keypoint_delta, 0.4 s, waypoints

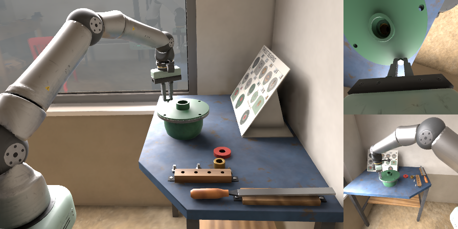R -39 423 1104, 0 100 0, -94 1 -34, 15. Camera 553, -2 41 91, 100 5 0

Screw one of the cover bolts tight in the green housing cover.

R500500501483500475517500521
